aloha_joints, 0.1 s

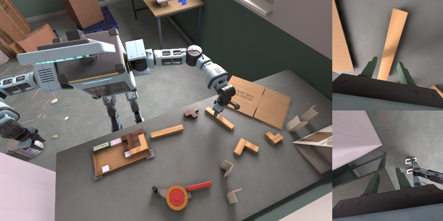R joints -17 94 40 125 89 -85 128, 373 -422 902, 0 -1 -100, -100 0 0, 44. L joints 103 88 -86 75 -87 80 17, 392 685 856, 0 0 -100, 52 -86 0, 55. Torso joints 395. Base. Camera 880 288 1731, -56 6 -82, 21 98 -6
[1.805, 1.541, -1.508, 1.302, -1.524, 1.389, 0.297, 0.50, -0.300, 1.638, 0.701, 2.179, 1.558, -1.479, 2.227, 0.40, 0.395, 0.000, 0.000, 0.000]

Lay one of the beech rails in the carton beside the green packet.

[1.793, 1.542, -1.514, 1.307, -1.521, 1.371, 0.300, 0.50, -0.300, 1.638, 0.701, 2.179, 1.558, -1.479, 2.228, 0.40, 0.395, 0.000, 0.000, 0.000]
